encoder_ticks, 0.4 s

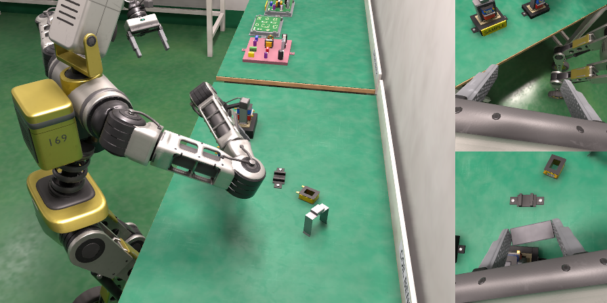R joints 62 39 -68 128 -142 115 99, 429 -180 136, 50 -29 -82, -50 -87 0, 64. L joints 84 82 -75 88 -46 91 -78, 400 355 243, 2 -72 -69, -100 -2 0, 98. Torso joints 388. Base. Camera -275 -1150 972, 45 68 -58, 84 -55 0
2754,2489,1274,3501,435,3362,3177,64,3004,2978,1200,3047,1530,3089,1156,98,388,0,0,2048

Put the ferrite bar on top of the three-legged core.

2934,2287,1034,3350,589,3360,3514,56,3004,2978,1200,3048,1530,3088,1156,98,388,0,0,2048
